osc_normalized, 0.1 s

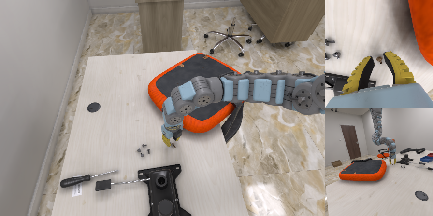R 511 159 27, 0 0 -100, -23 -97 0, 28. Base. Camera 242 542 854, 40 -48 -78, -78 -63 -2

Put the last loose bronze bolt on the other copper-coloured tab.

[0.005, -0.003, -0.029, 0.000, 0.000, 0.000, 0.42, 0.000, 0.000, 0.000]
